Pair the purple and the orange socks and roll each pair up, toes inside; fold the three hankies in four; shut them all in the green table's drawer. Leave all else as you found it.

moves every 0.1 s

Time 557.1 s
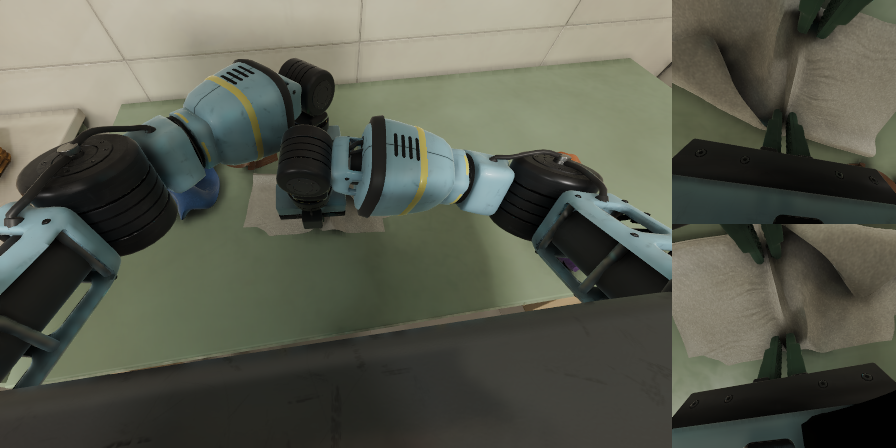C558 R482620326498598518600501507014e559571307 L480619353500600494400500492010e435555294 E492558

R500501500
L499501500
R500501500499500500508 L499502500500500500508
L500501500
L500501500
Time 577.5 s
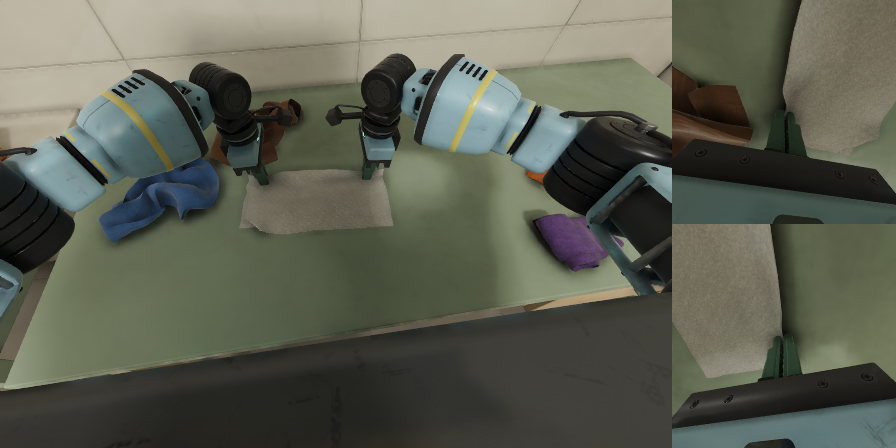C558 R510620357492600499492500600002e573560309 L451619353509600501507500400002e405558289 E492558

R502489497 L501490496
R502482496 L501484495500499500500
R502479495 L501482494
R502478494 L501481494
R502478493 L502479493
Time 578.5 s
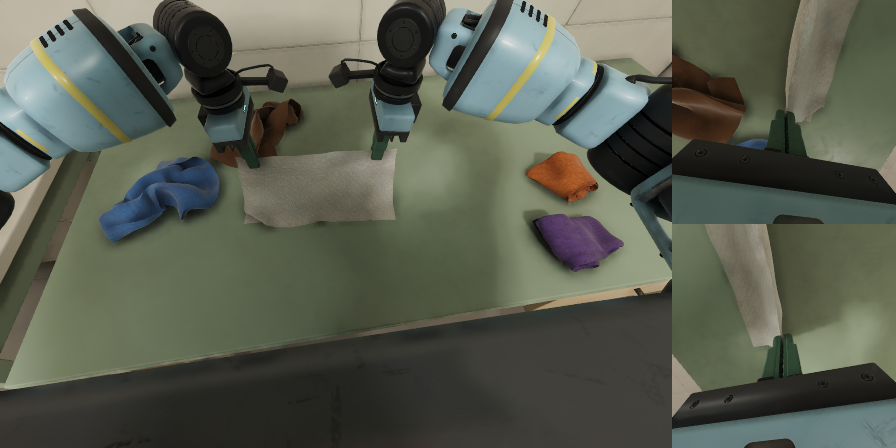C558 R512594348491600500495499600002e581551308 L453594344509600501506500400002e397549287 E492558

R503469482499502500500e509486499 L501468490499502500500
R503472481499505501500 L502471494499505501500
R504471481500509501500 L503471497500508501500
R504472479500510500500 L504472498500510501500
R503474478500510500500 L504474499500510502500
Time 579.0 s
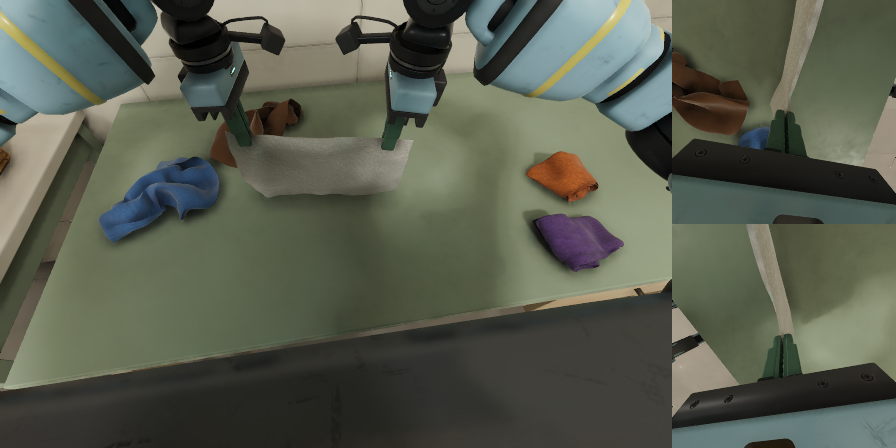C558 R513578337490600501508499600002e586544307 L454578341507600499493500400002e397541288 E492558

R503480478500510501500 L505479500500510502500
R503486478500510501500e511487496 L506485501500511502500
R502492479500513501500e513484495 L507492503501513502500
R501496478500515501500e509489496 L508496505501515502500
R500499478500516501500e507496497 L509498507501516502500
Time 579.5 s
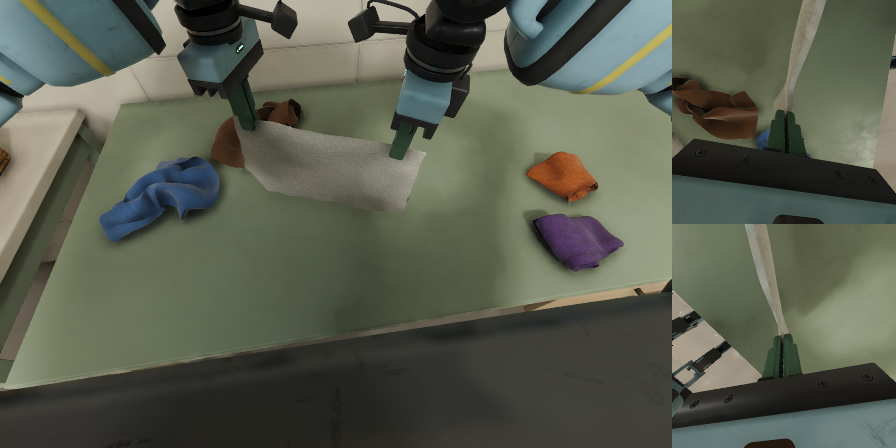C558 R514573325489599504531499595002e592538305 L458572343504600499469500405002e403536290 E492558

R499499478500516501500 L511499509502516502500
R498499478500517502500 L513499511502516502500
R498499478500517502500 L514499512502517502500
R497500480500516501500 L515499512501517502500
R496500482500516501500 L515499512501516502500
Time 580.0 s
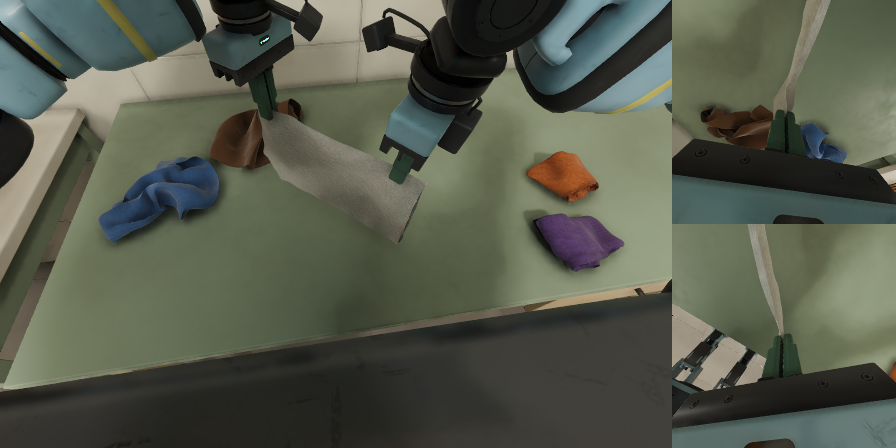C558 R513572314489599508558500581002e593537305 L465571349500600500442500418002e413533293 E492558

R495500484501516501500 L516499510502516502500
R495499486501516501500 L517500508502516502500
R495499488500516501500 L517500507502515502500e519494502
R495500490499515500500 L516500506502514501500e517494502
R495501491499514500500 L517500505503514501500
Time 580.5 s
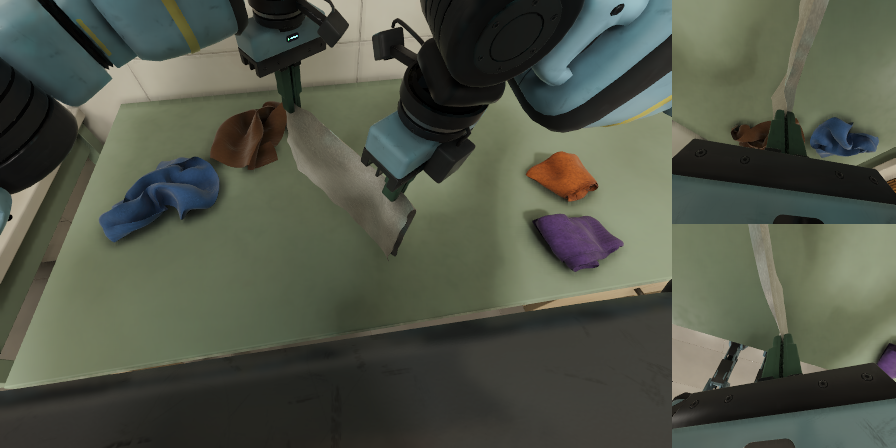C558 R510572307492599510579500561002e590536306 L474571353497600504422500438002e424531295 E492558

R494500491499514500500 L517501505503514501500
R494500491499514500500 L518501505502514501500
R494500492499514500500 L518499505502514501500
R493500492499514500500e491488503 L519500505503515501500
R493500492499514500500e491480501 L519500505503514501500
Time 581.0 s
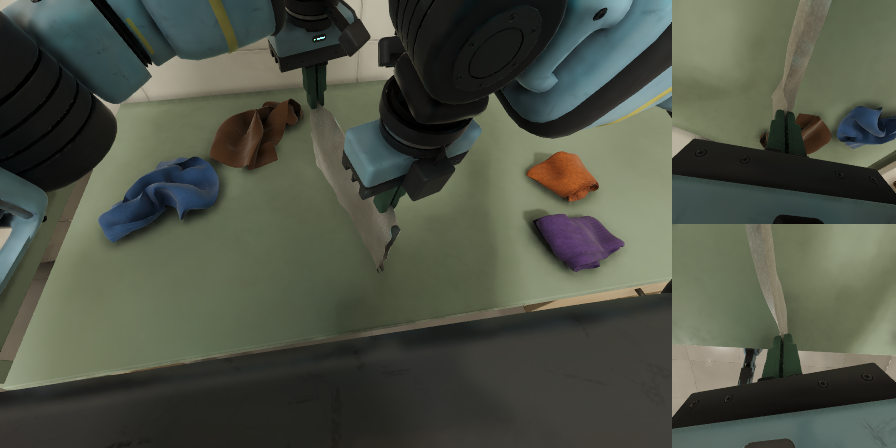C558 R507571302495599510592501538002e584532308 L484571355497600509408501461002e433530295 E492558

R493500493499514500500e491484501 L519500505502514501500
R493499494498514500500 L520498506502514501500
R493501496498514500500 L520502505502514501500
R492500497499513500500 L519500505503513501500
R495500498500508500500 L512500503502508500500
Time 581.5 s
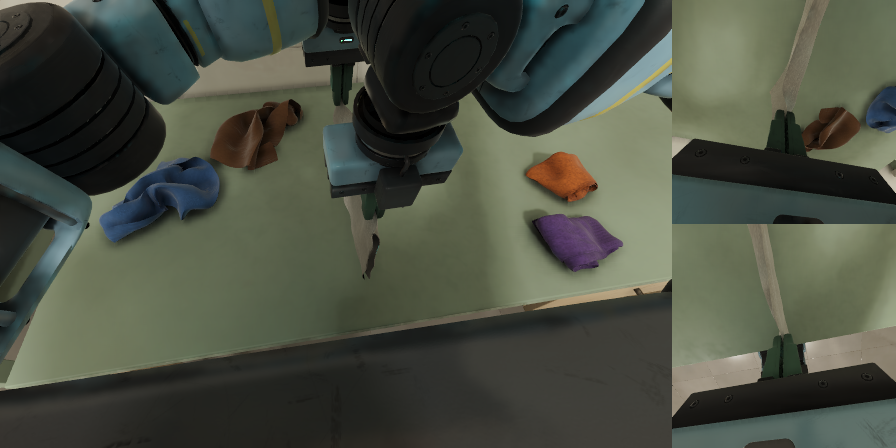C558 R503572300498600509599501515002e579528309 L494572358498599514401500485002e444530294 E492558

hold
hold
R500500500
hold
hold
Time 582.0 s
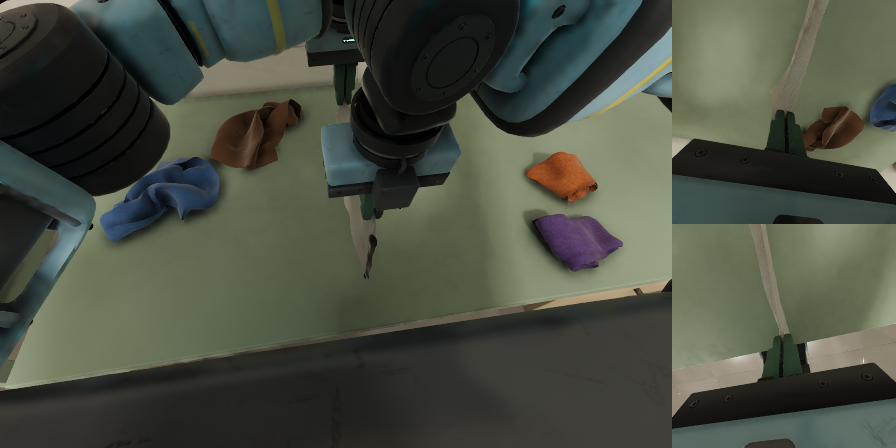C558 R503572300498600509599501514002e578528309 L494572358498599514401500485002e445530294 E492558

B499498500
B498494500
B495489501
B493484501
B491480501
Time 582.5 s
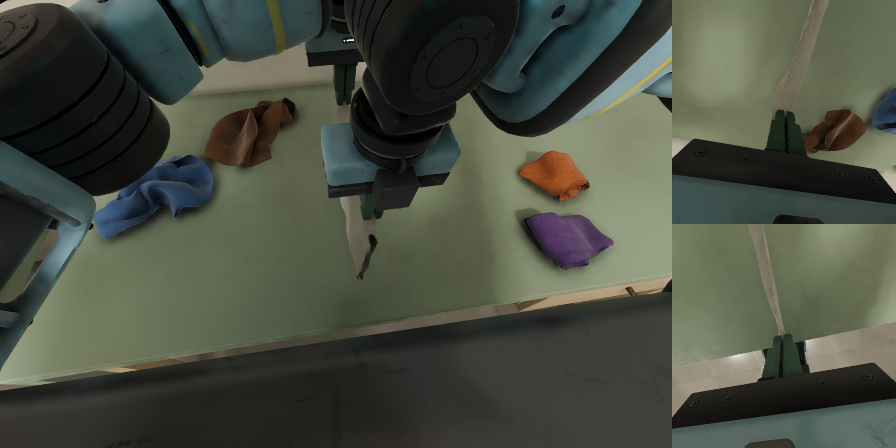C558 R503572300498600509599501514002e579528309 L494572358499599514401501485002e445530294 E492558

B490475501
B488472501
B486468502
B486466502
B485464502
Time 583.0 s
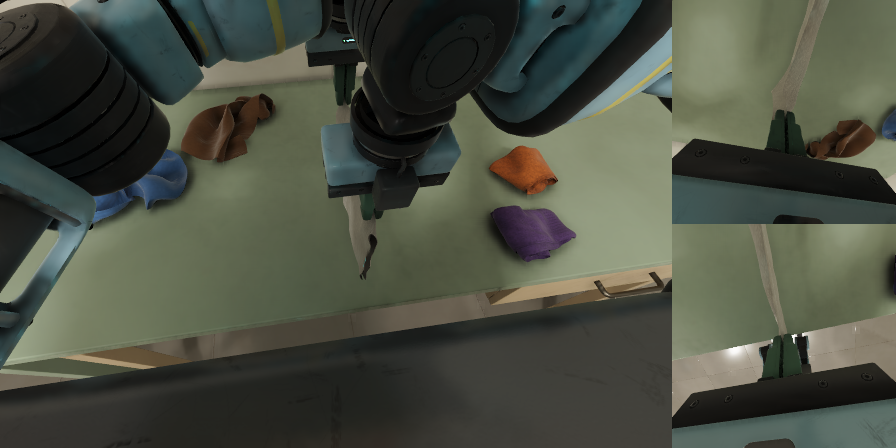C558 R503572300498600509599501514002e576528310 L494572358498599514401500485002e443530295 E492558

B484464502
B484463502
B484463502
B484463502
B485464501
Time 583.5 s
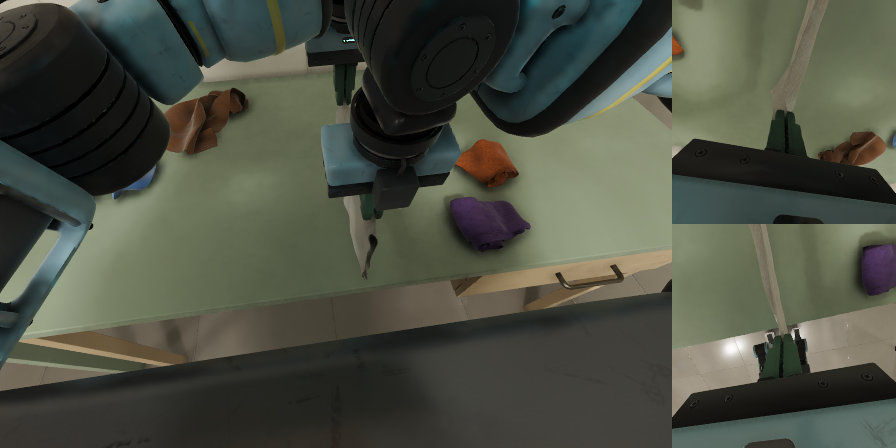C558 R503572300498600509599501514002e576528310 L494572358498599514401500485002e443530295 E492558

B486467501
B487470502
B489473502
B490477501
B492481501
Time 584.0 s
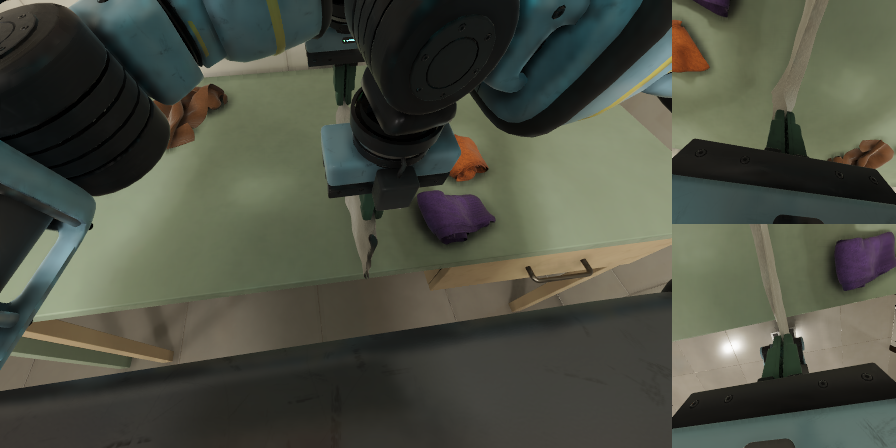C558 R503572300498600509599501514002e578528310 L494572358498599514401500485002e445530294 E492558

B494486501
B496490500
L499500501
hold
hold
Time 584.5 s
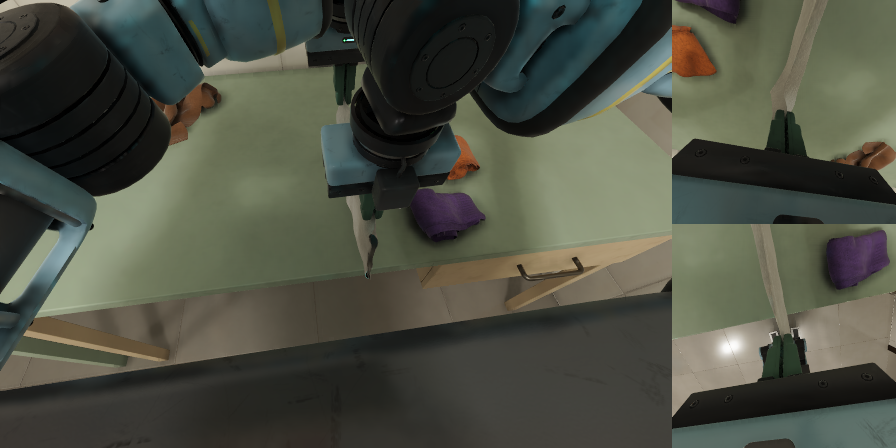C558 R503572300498600509599501514002e578528310 L494572358498599514401500485002e445530294 E492558

hold
hold
hold
hold
hold
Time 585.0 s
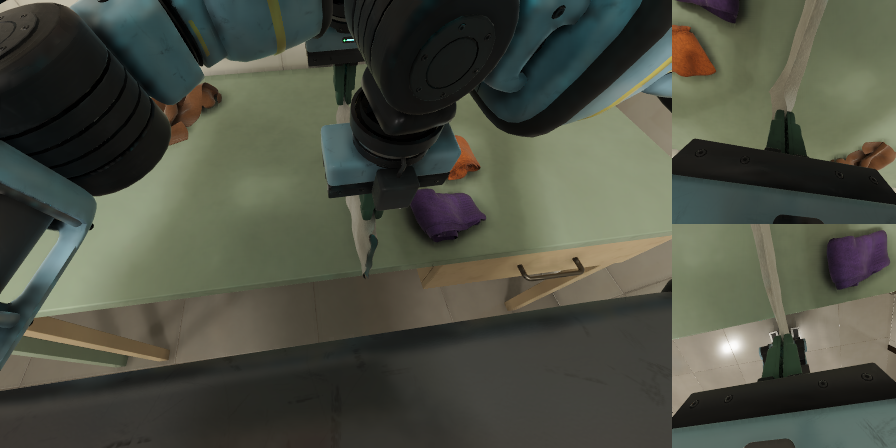C558 R503572300498600509599501514002e578528310 L494572358498599514401500485002e445530294 E492558

hold
hold
hold
hold
hold
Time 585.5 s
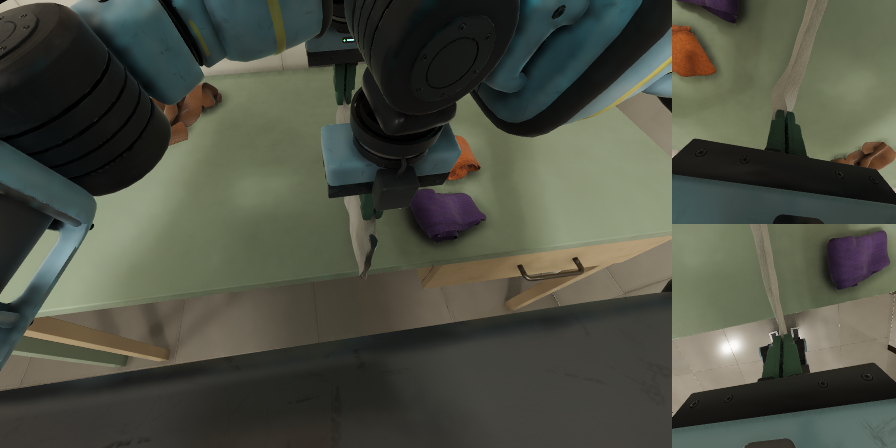C558 R503572300498600509599501514002e578528309 L494572358498599514401500485002e445530294 E492558

hold
hold
hold
hold
hold
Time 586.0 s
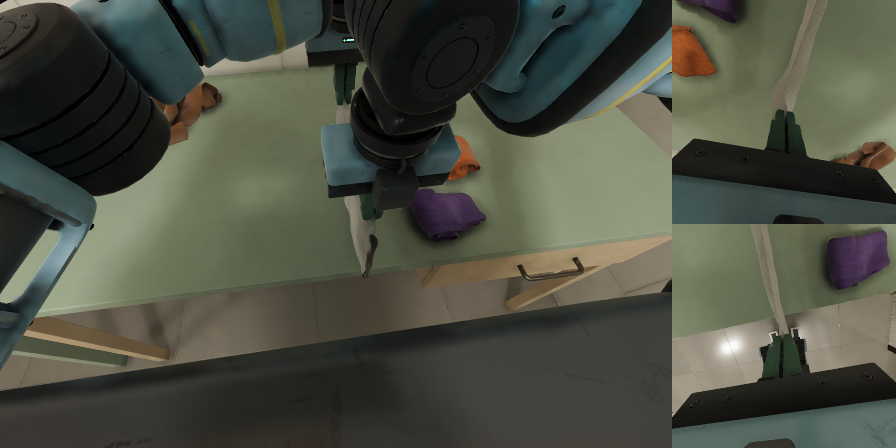C558 R503572300498600509599501514002e578528309 L494572358498599514401500485002e445530294 E492558

hold
hold
hold
hold
hold
hold
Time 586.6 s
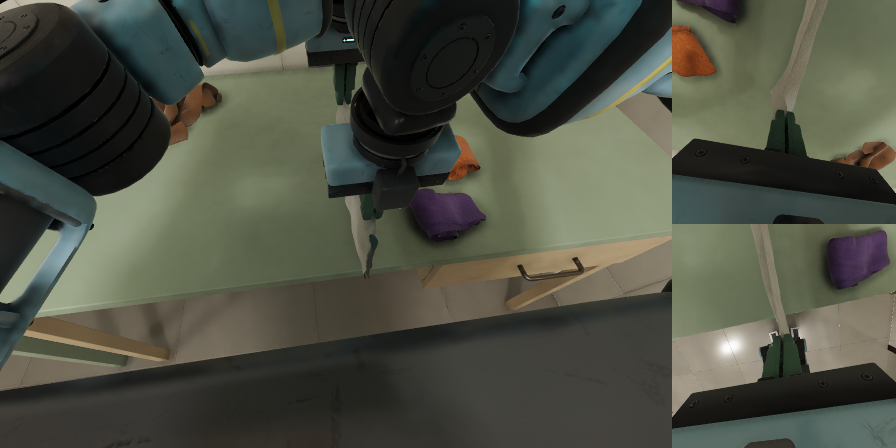C558 R503572300498600509599501514002e578528309 L494572358498599514401500485002e445530294 E492558

hold
R499508501 L500508501
R499515502 L500516502500501500500
R499519503 L500520502
R498517503500501500500 L500519502500501500500
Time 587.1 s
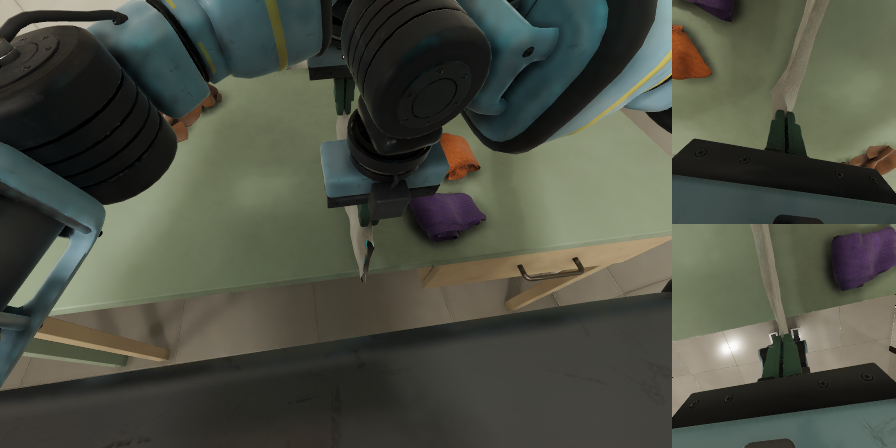C558 R502578301498600509599501514002e578531310 L495578359499599514401500486002e445533294 E492558

R498518501 L499518501
R497517501500501499500 L499518501500501500500
R495517501500501498500 L497518501501501498500
R493517500500500496500 L494518500501501496500
R490517499501500496500 L489517499501500495500
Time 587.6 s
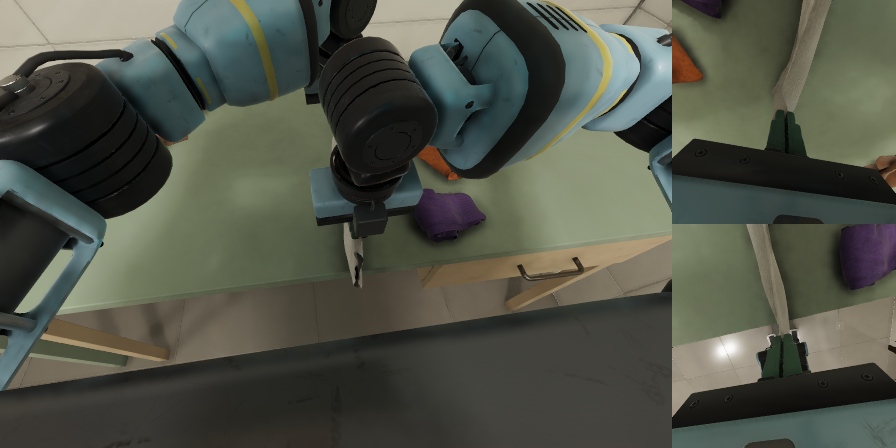C558 R500588301503600509599496513002e574536311 L493588359502599515401504488002e440539295 E492558

R488517498501500495500 L487517498500500495500
R487517498501500495500 L487516498500500495500
R487516498501500496500 L488516498500500495500
R487515498501500496500 L487516498501500495500e475510499
R487515498500500496500 L486515498501500496500
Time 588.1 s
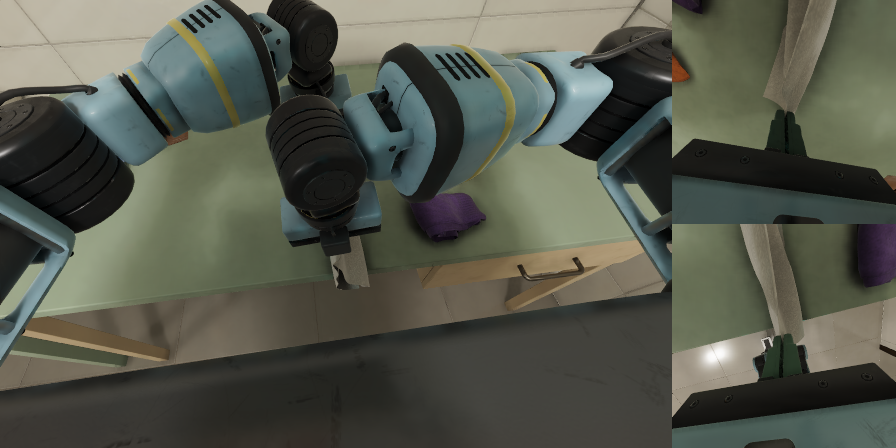C558 R493597300511599510598488513002e563540313 L485597358511598516402513488002e427546295 E492558

R486515498500500495500 L486515498500500496500
R485515498501500495500 L486515498500500495500
R485515498501500495500e474503499 L485515498501500495500
R485514498501500495500 L485515498501500494500
R485514498501500495500 L485515498501500494500
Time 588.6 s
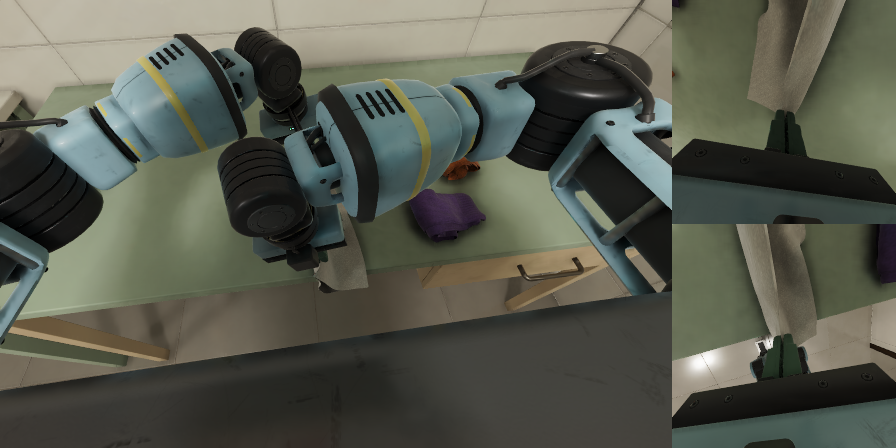C558 R485605299520597512597478513002e549543313 L478605357520597517403522488002e415553293 E492558

R484515498501500495500 L484515498500500495500
R484514498501500495500 L485514498500500495500
R485512498501500495500e474498495 L486512498501500494500
R486512498500500496500e475492495 L486512498501500495500
R486511498500500496500e476495494 L485511499501500496500
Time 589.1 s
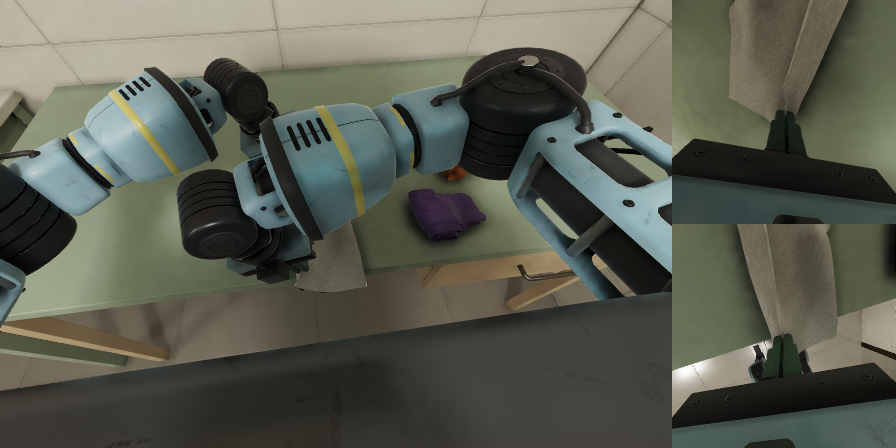C558 R478611298528595512595470512002e535544310 L470611356528594518405530488002e405559288 E492558

R487510498501500496500 L487511498500500496500
R487510498501500496500 L487510499500500496500
R488509498501501496500 L488509499501500496500
R489507498500500497500 L489507499501500496500
R493504499500500498500 L493505498
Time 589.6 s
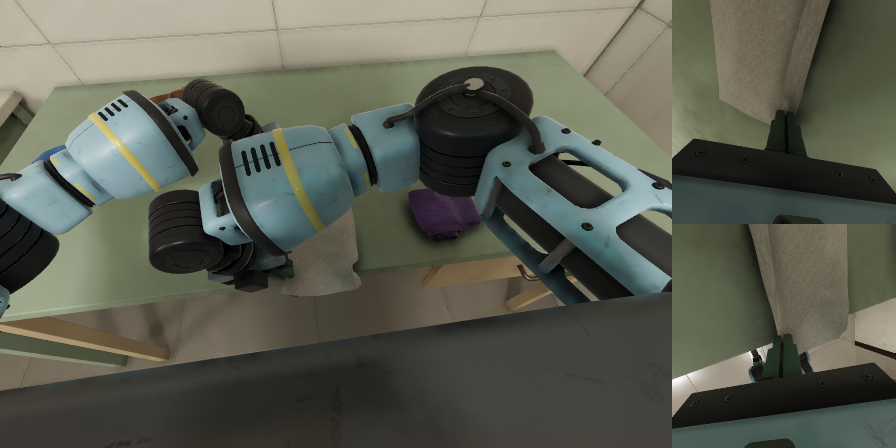C558 R471616297536593513592463512002e524546306 L463617355535592519408538488002e398563284 E492558

hold
hold
hold
hold
hold
R501501500500500500510 L500499501500500500510
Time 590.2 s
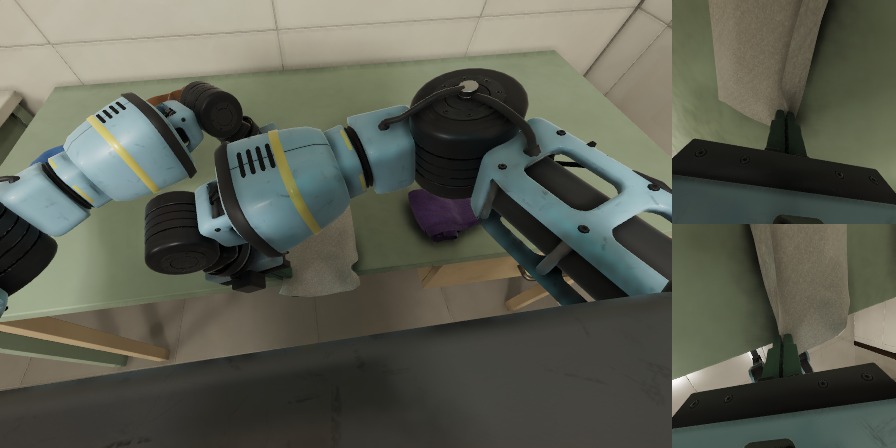C558 R470616297536592513592462512002e523546306 L463617355535592519408538488002e397564284 E492558

R501501500500500500515 L500498501500500500515
R500500500
R499498500500500501509 L500498500500500500509
L499497500
R499498500 L498497500
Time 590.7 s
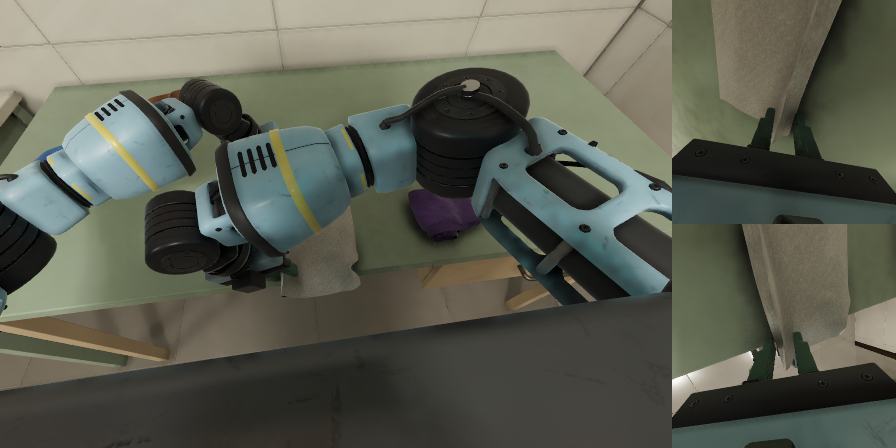C558 R470616297535593513592463512026e523546306 L463616355535592519408538488026e397563284 E492558

R496498499 L496498500
R493498499 L493498499
R489498498 L489498499
R487498498 L486498498
R488498498 L487498498
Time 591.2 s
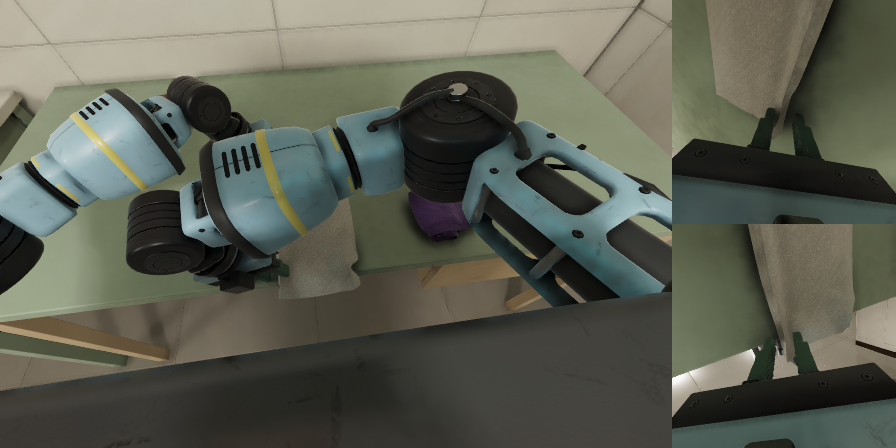C558 R466615296535593513592463512026e520546304 L458615355535592519408538488026e394563282 E492558

R490496498 L490497499500501501500
R494491499499500503500 L494492499499501504500
R496485500499500506500 L497485499499500506500
R498479500499500508500 L498478500499500507500e503480507
R498475500499500508500 L498474500499500508500
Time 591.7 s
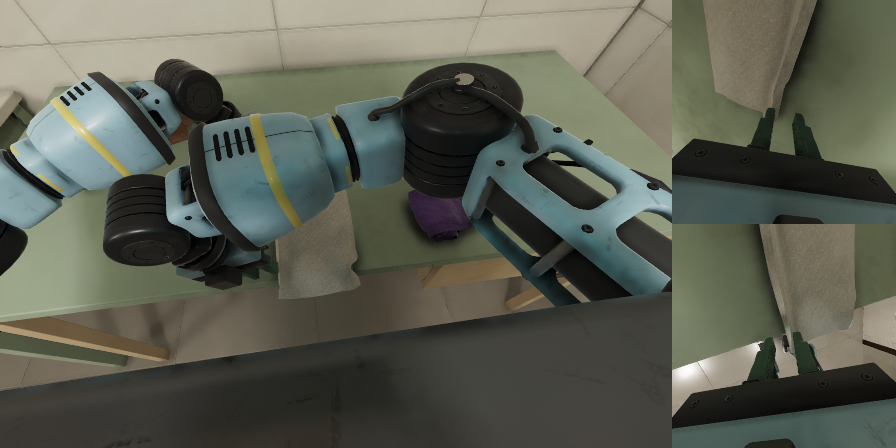C558 R463610296530595512594468512026e521543305 L455610354530594518406532488026e393558283 E492558

R498475500499500508500e514485507 L497475500499500508500
R498480500499499507503 L497480499498499507503
R501486500500494505500 L497486499497495504500
R506490502501488503500 L498490498496490501500
R512493503502486502500 L497493497495487499500
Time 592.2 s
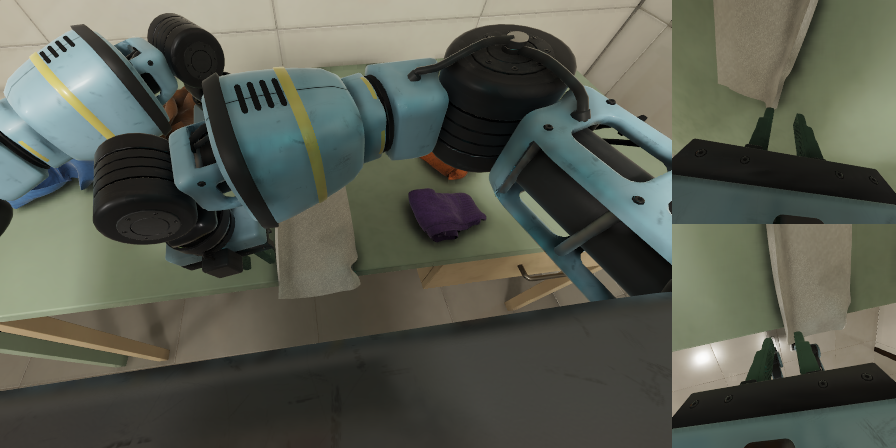C558 R462599296518598513596480518029e528538308 L454599354518597515404521483029e395551286 E492558

R517494504502485501504 L496493497494487498504
R523494505502485501500 L495494496494487498500
R526494506502486502500 L495495496495487499500
R529495507502486502500 L494496495495487499500
R529497506502486501505e535492505 L494496495495488498505
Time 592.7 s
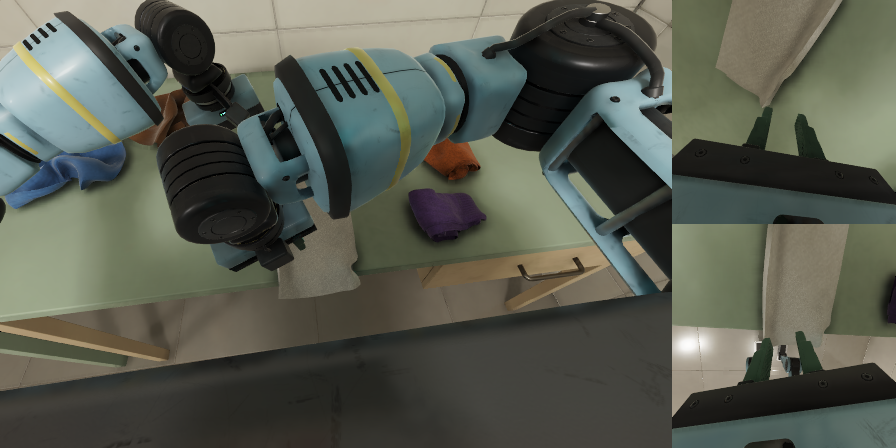C558 R474596298509597521589483543033e543535312 L451596352518598510412521458033e394550286 E492558

R529497506502486501500 L494497494494488498500
R528497506502486501500 L494497493494487498500
R527499506502486501500 L494499493494487499500
R523499506502486502503 L495499493495487498503
R520500506503485502500 L497500493498487496500e488500493
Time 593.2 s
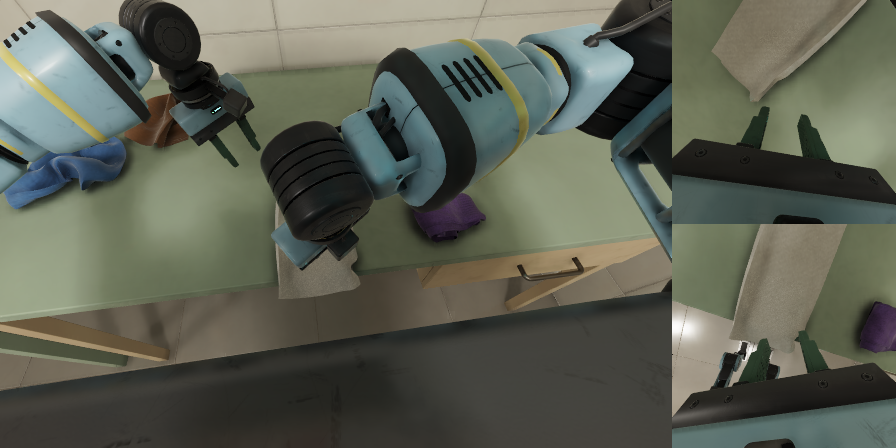C558 R488595301500597526575483564041e562533313 L448595349519598505425518436041e392550284 E492558

R518500506505484501500 L497500492501487494500
R516500506506484501500 L497499489502487494500
R516500506506484502503 L498500486502487494503
R516500506505484502500 L500499484502487493500
R516500506505484501500e531497491 L500500482502486493500
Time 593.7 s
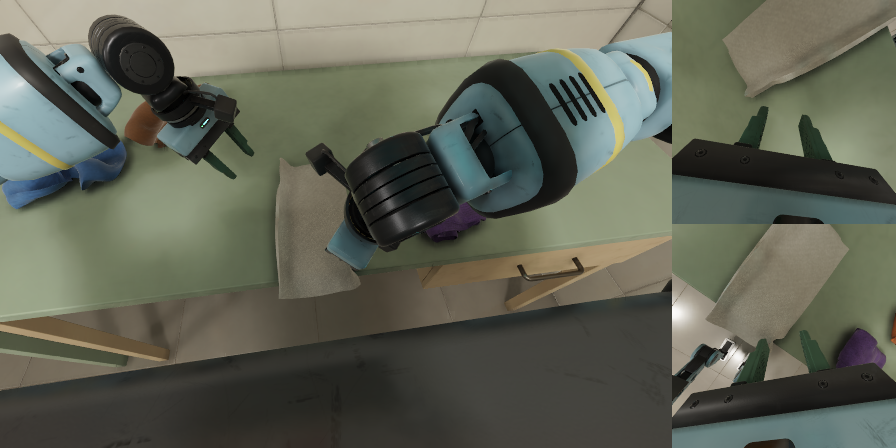C558 R498595305487593533554478582044e579533310 L447594343527595512445526420044e381553277 E492558

R514500506506484501500 L500500479502486493500
R514501506506484502500 L500501476502487493500
R514501506505483502500 L501501474502487493500
R514502506505484501504 L502501473502487493504
R512502506506484501500 L502502471502487493500
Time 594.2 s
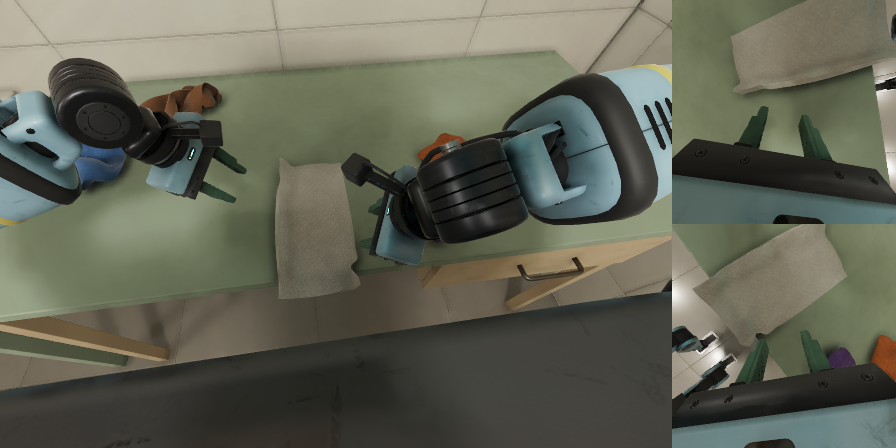C558 R506595308472589537525470592048e596533303 L447595329535590526474536411045e370557265 E492558

R511502506506483502500 L502502469502487493504
R511502506505484502500 L502503467502487493500
R511503506505484502500 L502503466501487494500e484502476
R510504506505483502500 L502504465501486493500e486502476
R509504506505485501503 L503504467502487494500
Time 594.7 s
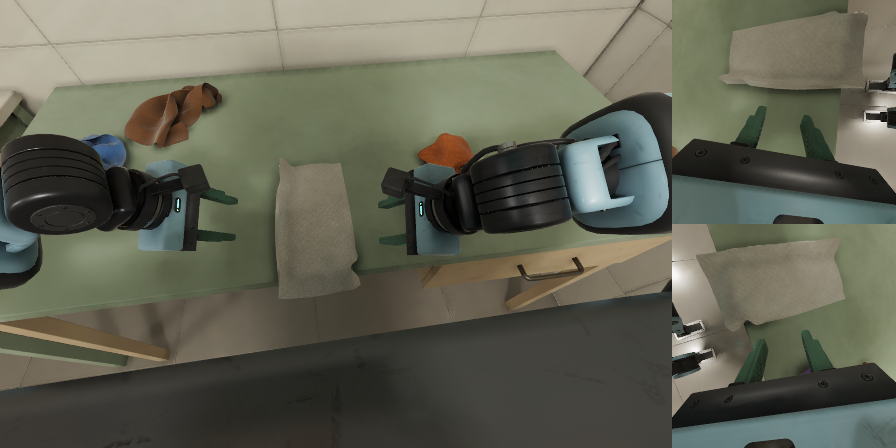C558 R512597311457583535498461592048e611536292 L449596311538584539502541409049e361559252 E492558

R506503504503491501500 L502503479501492496500
L501501493
hold
hold
hold
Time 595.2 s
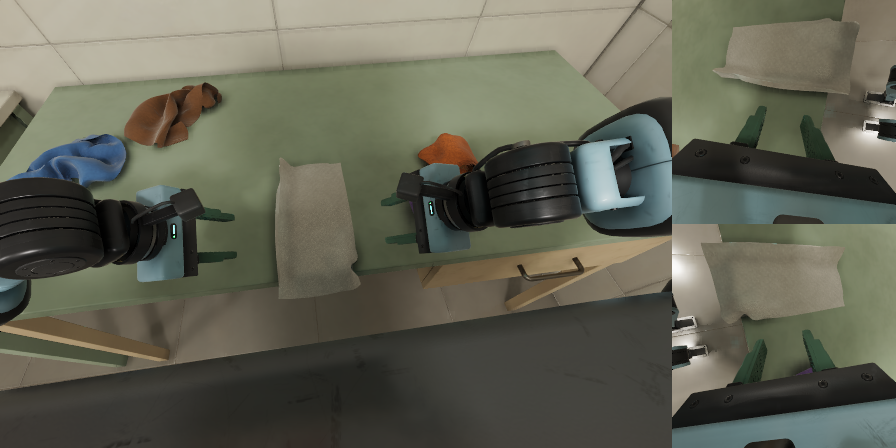C558 R514597312453582533491458590051e615536289 L449597305538582542510542410049e360560248 E492558

hold
B495500500
B483500500
R500499498501500500500 B468500500
B460500500
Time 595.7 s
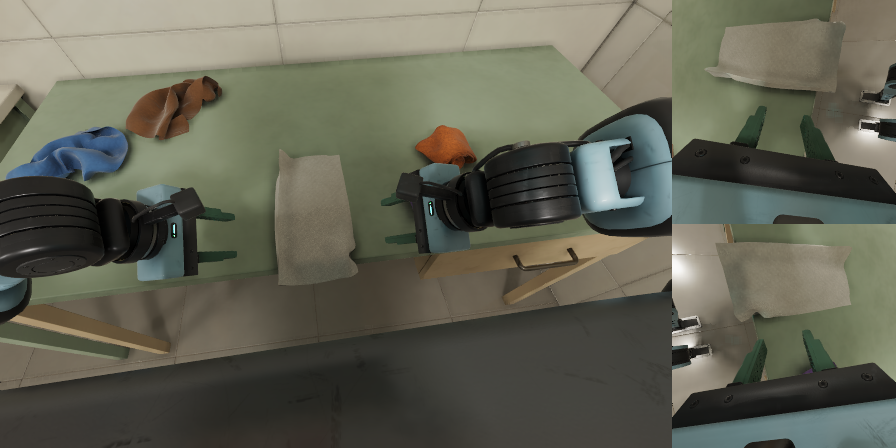C558 R514598312453582534491458590051e614536291 L449597305538582542509542410049e360560250 E492558

B462500500
B475500500
hold
hold
hold
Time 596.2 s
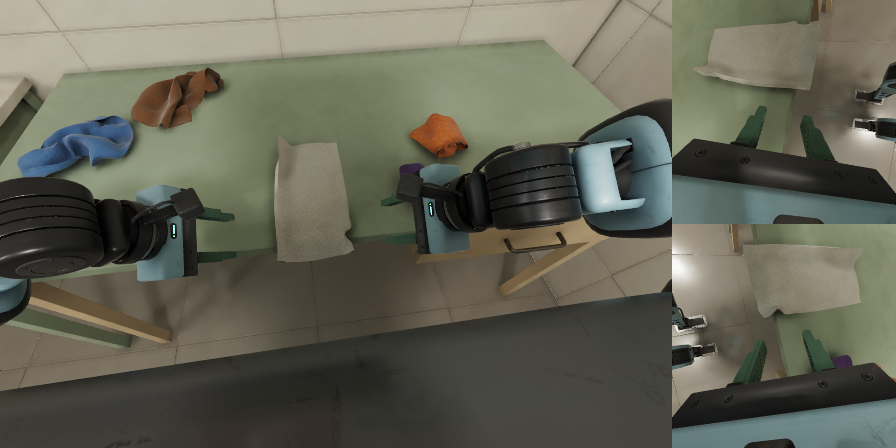C558 R514598312454582534491457590051e615536289 L449597305538582542509542410049e360560248 E492558

hold
hold
hold
hold
R498511499502499501500 L502512497503500499500
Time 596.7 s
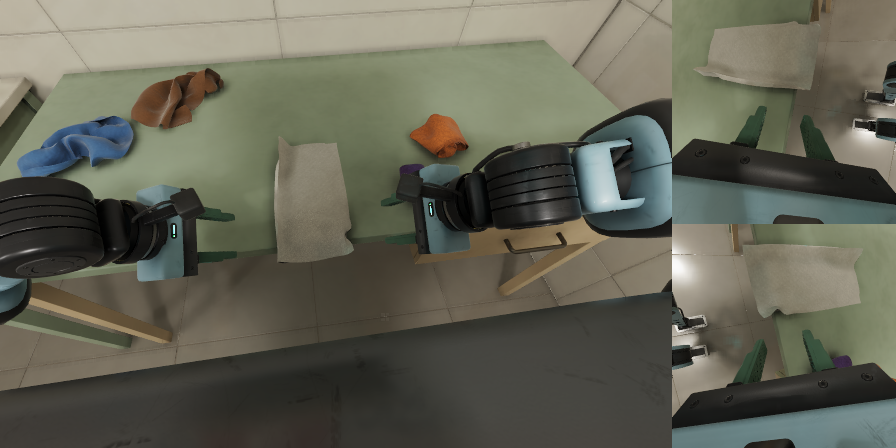C558 R514598312453581534491457590051e615536289 L449597306538582543510543410049e360560248 E492558

R496521497505498502500 L504522493505500499500
R495525496506497503500 L504526493506499499500
R496522498506497503500 L504524494507499499500
R497520498506497503500 L504521495507500498500
R497517498506498503500 L504518496507500499503
